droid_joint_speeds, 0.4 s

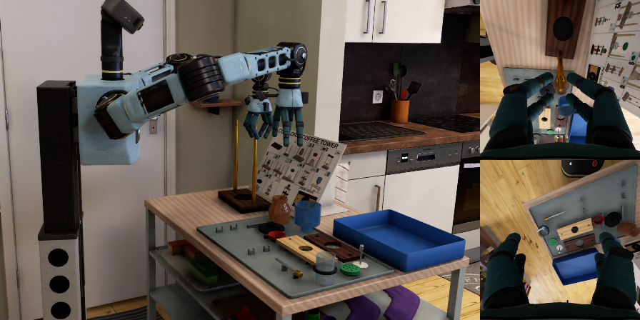R joints 122 40 -108 80 113 -98 -53, 524 -232 1213, 0 0 -100, 0 100 0, 112, tips 19 -66 131, 19 66 131, -19 66 131, -19 -66 131. L joints 113 44 -114 75 -72 87 50, 558 290 1119, 0 1 -100, 93 38 0, 19, tips 19 17 131, 19 -18 131, -19 -18 131, -19 17 131. Torso joints 783. Base. Camera 126 -1712 1509, 17 96 -23, 98 -17 3

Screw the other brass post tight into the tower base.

[0.00, 0.00, 0.00, 0.00, 0.00, 0.00, 0.00, 0.00, 0.000, 0.000, 0.000, 0.000, 0.000, 0.000, 0.000, 0.000, 0.000, 0.000, 0.000, 0.000, 0.05, -0.04, -0.13, -0.15, 0.08, -0.04, 2.08, 0.83, 0.000, 0.000, 0.000, 0.000, 0.000, 0.000, 0.000, 0.000, 0.000, 0.000, 0.000, 0.000, -0.001, 0.000, 0.000, 0.000]
